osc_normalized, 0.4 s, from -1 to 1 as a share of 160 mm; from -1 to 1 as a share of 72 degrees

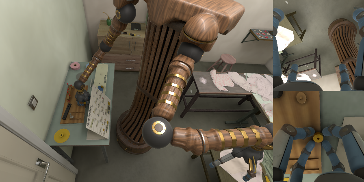R 448 -405 28, 0 0 -100, -7 100 0, 34, tips 0 -27 179, 27 0 179, 0 27 179, -27 0 179. L 218 691 601, 0 0 -100, 94 -34 0, 195, tips 0 110 179, 110 0 179, 0 -110 179, -110 0 179. Base. Camera 734 451 1339, -48 -38 -79, -71 70 10

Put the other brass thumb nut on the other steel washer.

[0.000, -0.001, -0.003, 0.000, 0.000, 0.000, 0.80, 0.000, 0.048, 0.001, -0.040, 0.000, 0.001, -0.001, -0.040, 0.001, 0.041, 0.000, 0.001, 0.000, 0.000, 0.000, 0.000, 0.000, 0.000, -1.00, 0.000, 0.000, 0.000, 0.000, 0.000, 0.000, 0.000, 0.000, 0.000, 0.000, 0.000, 0.000, 0.000, 0.000, 0.000]
